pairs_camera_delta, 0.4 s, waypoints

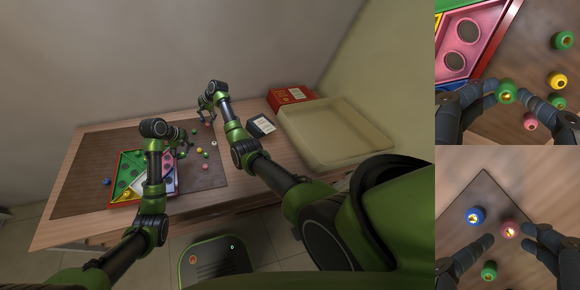R -61 -152 920, 0 59 80, 90 35 -26, 33, tips 0 -25 145, 12 25 147, -12 24 146. L -167 39 752, 1 59 80, 79 -50 36, 21, tips 0 20 145, 12 -19 147, -12 -19 147. Base. Camera 714, 0 -60 -80

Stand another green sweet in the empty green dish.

R: position x=-1 y=+0 z=+0 grip=+1 thumb thumb_x=+0 thumb_y=+0 thumb_z=+0 index index_x=+0 index_y=+0 index_z=+0 middle middle_x=+0 middle_y=+0 middle_z=+0 | L: position x=-107 y=+35 z=-36 rotation rx=-0.5 ry=-11.5 rz=-14.9 grip=-15 thumb thumb_x=+0 thumb_y=-8 thumb_z=-3 index index_x=+0 index_y=+6 index_z=-2 middle middle_x=+0 middle_y=+8 middle_z=-3 | base forward=+0 left=+0 turn_left=+0.0
